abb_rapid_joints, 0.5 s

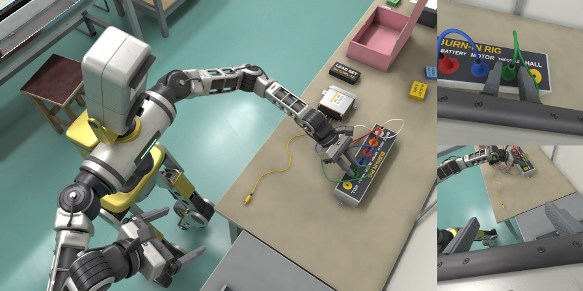R joints 83 60 -28 109 -57 90 -9, 363 -184 413, 25 78 -57, 95 -30 1, 110. L joints 46 55 -46 85 -126 41 15, 636 342 71, 80 -15 -58, -19 -98 0, 27. Torso joints 394. Base. Camera 612 -349 1163, -32 44 -84, 86 50 -7
T_ROB_R: MoveAbsJ [83.4,60.1,-27.8,109.0,-57.0,89.5,-9.0], vmax, fine, tool0;
T_ROB_R: g_MoveTo 110.0;
T_ROB_L: MoveAbsJ [46.4,54.6,-45.7,85.4,-126.1,40.6,14.8], vmax, fine, tool0;
T_ROB_L: g_MoveTo 27.1;
Set_torso [394.1];
Set_base [0.0,0.0,0.0];

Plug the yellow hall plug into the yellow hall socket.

T_ROB_L: MoveAbsJ [48.2,57.9,-43.0,94.1,-125.1,56.0,30.5], vmax, fine, tool0;
Set_base [-0.1,0.0,0.0];
